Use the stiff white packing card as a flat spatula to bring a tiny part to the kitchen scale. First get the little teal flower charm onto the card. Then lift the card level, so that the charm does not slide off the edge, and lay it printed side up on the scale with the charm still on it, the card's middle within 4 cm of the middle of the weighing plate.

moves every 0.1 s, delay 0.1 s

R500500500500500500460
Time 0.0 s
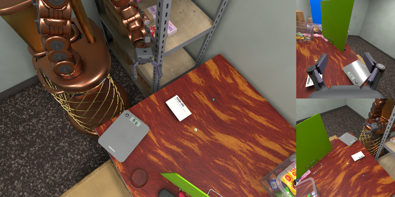C568 R503660339520507402405477479096e466603409

R502502495501499500460
R504506488502498500460
R508510480505495500460
R513514475508490501460
R517516474510487501460
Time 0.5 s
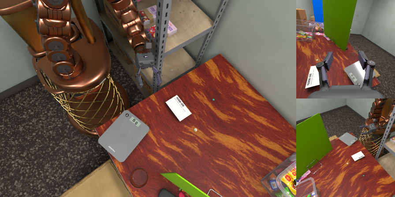C568 R507664331528513405407478470063e466603406

R520517476512485502461e491497484
R522515480512484503500e491496484
R522514485512484503500
R522513490511485503500
R520512492510486504500
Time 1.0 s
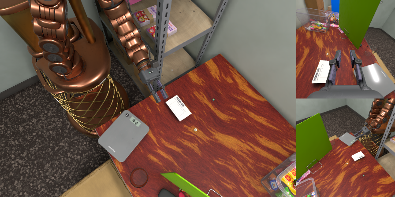C568 R518673321550532420420483443024e465604398

R519511495509486504500
R519509497508486504500
R520510499507486504500
R521509499507486504500
R522509500507485504500
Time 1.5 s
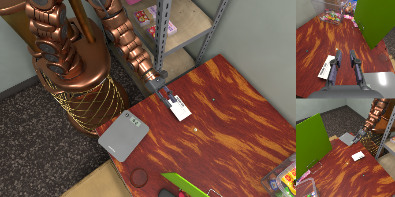C568 R529679319564546439437486424024e465599380

R523508501507484504500
R521509502506484504500
R518507502504486503500e493499449
R516505502504488502500e489502446
R515504502504489502500e487505446
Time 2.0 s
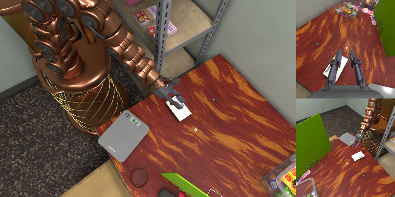C568 R540684320573556460458490410024e463598355

R513503502503490502500e487508452
R512504503502490501500e488512458
R513504502502489501500e491514463
R517506502502487502500e495517466
R521509504503484503500e500519468
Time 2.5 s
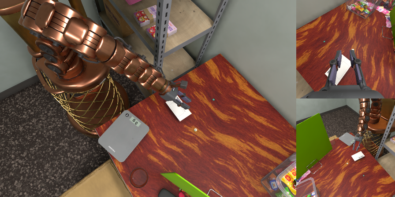C568 R547687321576561477477492403024e459604335

R523511505503483503500e505521472
R524511505503482503500
R525511505502481503500
R524513506502481503500
R525513507502481502500
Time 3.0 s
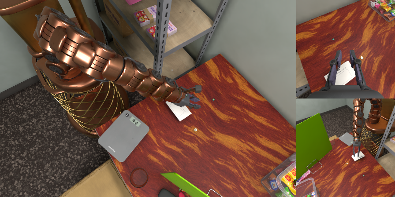C568 R561693324574567505510496401024e467613325

R526514508501481501500
R527516509501481501500
R528516509501482501500e543519503
R529517511501482500500e546516502
R530520515501482500500e546525503
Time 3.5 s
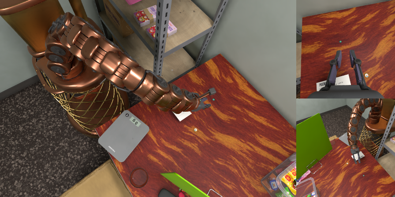C568 R575701328566570529541499409024e486624326

R528520518501485500500e537529505
R520513512501493499500
R511507506501498498500
hold
hold
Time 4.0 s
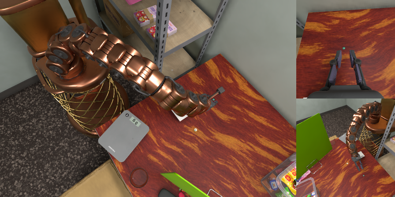C568 R584709334561569539554500416024e498634328

R500499500
hold
R501501500
R504504503
R508509508
R512515512
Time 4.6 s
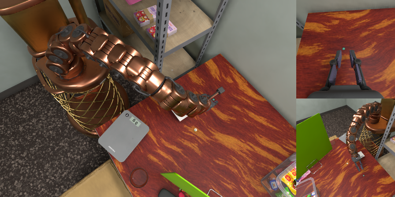C568 R585710335561569539554500416024e499636329

R515519514
R516520514
R514520513
R508516509
R502513504
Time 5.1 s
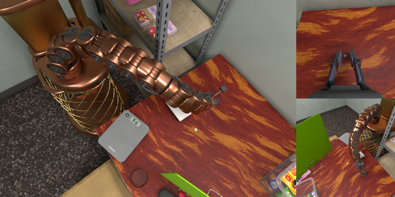C568 R593720342561569540554500416024e506645334

R500510500
R500507500
R500504500
hold
hold
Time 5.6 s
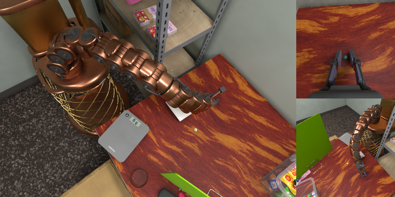C568 R593723342561569539554500416024e507648334

R500502500
R500503500
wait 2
R500502500500500500490
R500501500500500500490
R500501500500500501490
R500501500499500501491
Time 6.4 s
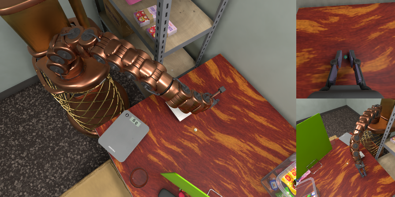C568 R593723342561569539554500416015e507648334

R499501500499500500494
R499500500500500500500
R500496500
R500490500500502500497
R499483499500506499497
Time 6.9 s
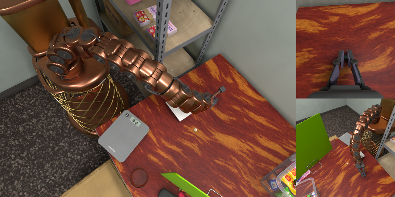C568 R593722342561569539554500416010e506646335

R498478499501510499497
R496472499501513499497
R493471499500516500497
R492470498500518500497
R489474498500518500497
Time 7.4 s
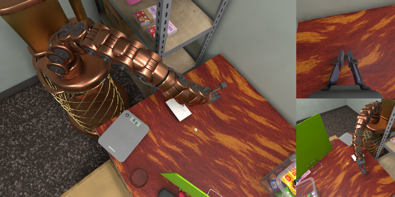C568 R590710342570567524533500406010e499629339

R486478497500518500497
R483482496500518501497
R481486496500518501500
R480490495499518502497
R478494494499518502500
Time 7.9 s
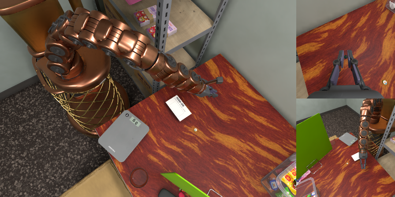C568 R582700340575567501500501400010e489617345

R478498494500518502500
R478498494500518503500e495486521
R478499493500519503500e500484527
R476501493500519503497
R477500493500518503497
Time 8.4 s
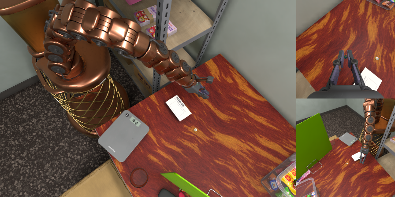C568 R570698336569569477468501405010e484611353

R477500492500518504497
R475501494501519504497
R474500494502519504497
R474500494502518504497
R473501494502518504497
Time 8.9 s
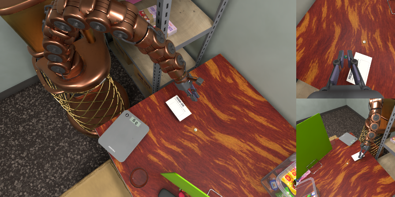C568 R556698333554573459439501421010e482606361

R471503495503518504497
R472508495503517504500
R476513495503516504500
R485517497503511503500e504510496
R493516498501506501500e506511498
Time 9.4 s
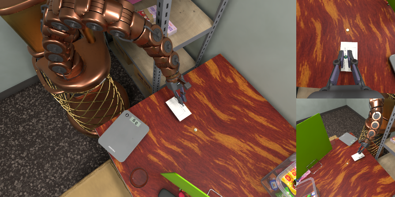C568 R542702330535579450418500442010e481607360

R498510499500503500497
R500503500500501500500
hold
hold
R502508497
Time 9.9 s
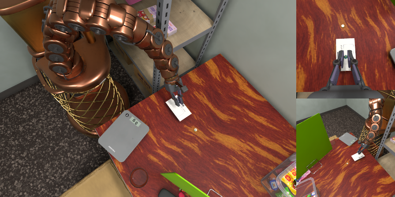C568 R541706330533579449416500445010e482609360

R504515494
R505519494
R503518495500500500497
R502513497500500500497
R501508499500499499497
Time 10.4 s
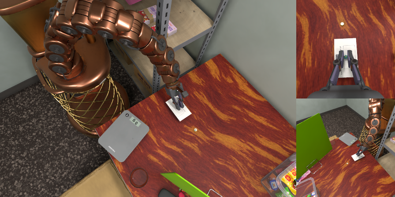C568 R543714327532580449416499446010e488615360

R500504501500499499497
hold
hold
hold
R500499499500501500540
R500499499500500500540
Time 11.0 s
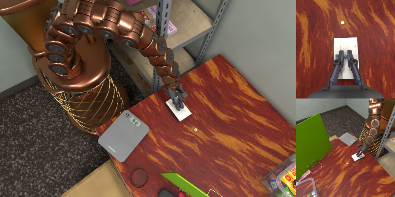C568 R543715328533579449416500445010e488616360

R500499500500500500540
R500500500500500500540
R500500500500500500540
R500500500500500500540
R500500500500500500540
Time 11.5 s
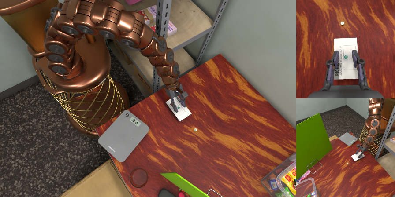C568 R543715328533579449416500445048e488616360

R500500500500500500537
hold
R500501500
R499505501
R499509501
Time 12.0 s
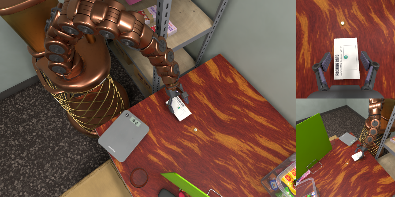C568 R543716328533579449416500445089e488616361

R499507500
R499503500
hold
hold
hold
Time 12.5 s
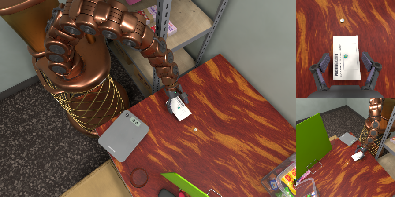C568 R543718328533579449416500445089e489617361

hold
R500500500500500500486
hold
hold
hold
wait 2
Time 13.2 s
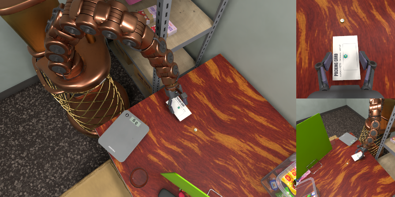C568 R543718328533579449416500445076e489617361

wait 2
R500494499
R498488498e492492494
R493482496500502500500e487488491
R487479494500504500500
R478478489500505500500
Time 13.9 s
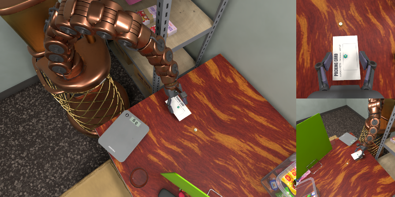C568 R540711326532579448415500448076e484612358

R467481482500506500500
R460489478500508501500
R458494478500509501500e475490481
R458498478500509501500e476495479
R457501478501510501500
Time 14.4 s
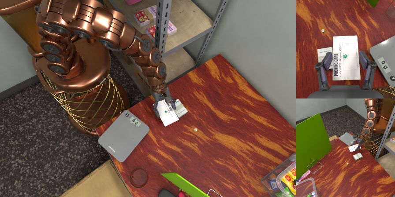C568 R519705316526579444409501459076e471605350

R458500477501511501500
R456500477500511501500
R456501477500511501500e477498481
R457500476500511501500e476499479
R457500476500511502500e476499480
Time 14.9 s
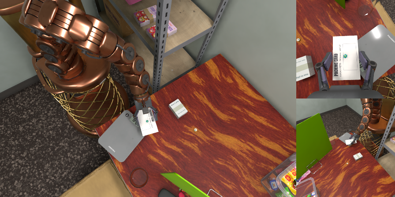C568 R497705304515579441403501477076e458603340

R458500477500511501500e477500481
R459502477500510501500e477499482
R459504477500509501500e479501483
R463510479501508501500e484505483
R469515483501507501500e489509484
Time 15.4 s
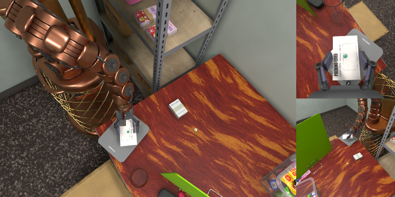C568 R475707292504579439400501494076e445603331

R480517489e497512487
R490515495
R497508498
R500502500
hold
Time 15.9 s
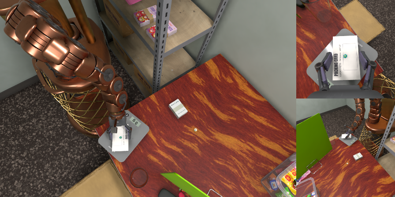C568 R470713289502580440400500497076e445607327

hold
R500507500
R500513500
R500515500
R499513500
R499510500
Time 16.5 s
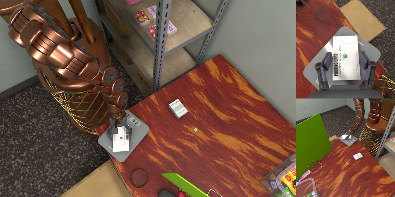C568 R470718288502580440400500497076e448612325

R500507500
hold
hold
R500500500500500500520
hold
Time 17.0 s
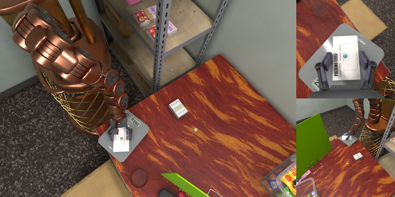C568 R470720289502580440400500497076e448614324

hold
hold
hold
hold
hold
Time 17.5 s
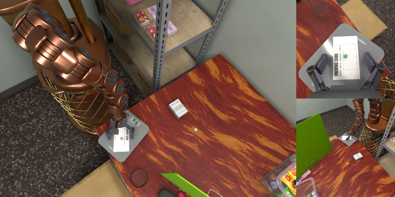C568 R470721289502580440400500497096e448614324

R500494500
R500487501
R499477505e490482510
R499471509e486477514
R499469512e486475517
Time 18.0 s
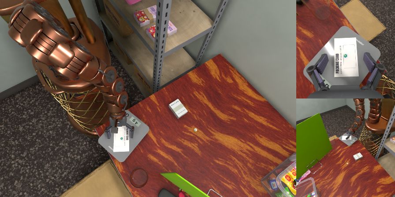C568 R469713290502580440400500497096e444606328

R500470514e486478517
R499478512e488485512
R500485509
R499493504
hold
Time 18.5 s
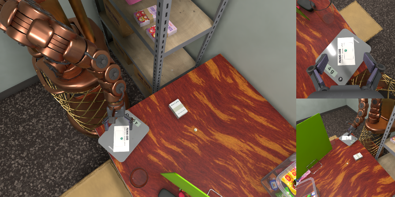C568 R469701296502580440400500497096e438598335

R500501500
hold
hold
hold
hold
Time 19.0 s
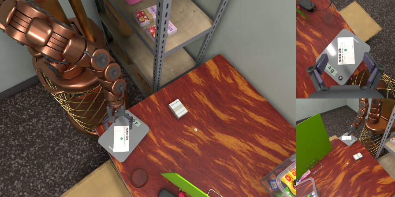C568 R469701296502580440400500497096e439598334

hold
hold
hold
hold
hold
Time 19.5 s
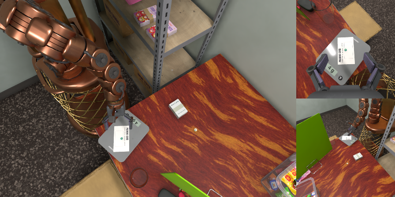C568 R469701296502580440400500497096e439598334

done
